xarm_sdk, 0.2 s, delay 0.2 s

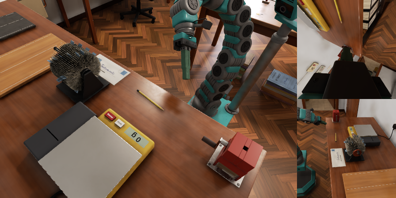R 404 -33 989, 60 54 -60, -80 33 -51, 0. Camera 833 139 1407, -50 -38 -78, -63 77 2
arm.set_servo_cartesian([404.2, -32.7, 988.9, -139.6, 38.6, -84.4])
arm.set_gripper_position(0)

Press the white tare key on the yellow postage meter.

arm.set_servo_cartesian([486.6, -72.5, 1008.1, -135.3, 22.8, -88.3])
arm.set_gripper_position(4)
